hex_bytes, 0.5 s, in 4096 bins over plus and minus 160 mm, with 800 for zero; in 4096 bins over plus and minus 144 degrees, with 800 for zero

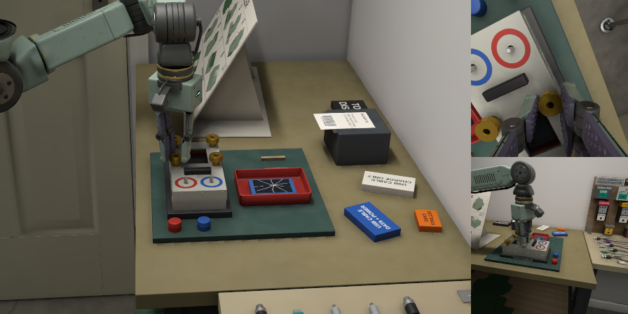R -92 668 1286, 0 100 0, -95 0 32, 22. Camera 767, 1 47 88, 100 -2 0

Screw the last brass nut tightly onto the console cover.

8037FE8018067FEB8CFF7
